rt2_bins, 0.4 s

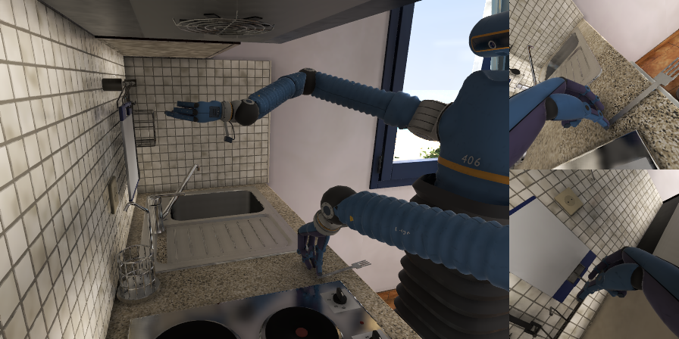R 924 -356 1305, 86 -50 5, 50 87 6, 17, tips 16 19 144, 15 66 142, 6 35 82, -9 31 71. L 589 11 927, 0 4 -100, -13 99 4, 18, tips 15 -25 145, 24 -58 142, 6 -58 142, -9 -32 71. Camera 948 653 1402, -27 -92 -28, -96 28 1

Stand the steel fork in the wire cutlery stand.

0 128 128 128 128 128 128 219 128 128 128 128 128 128 128 128 128 128 128 128 69 128 133 128 128 128 216 128 128 128 128 128 128 128 128 128 128 128 128
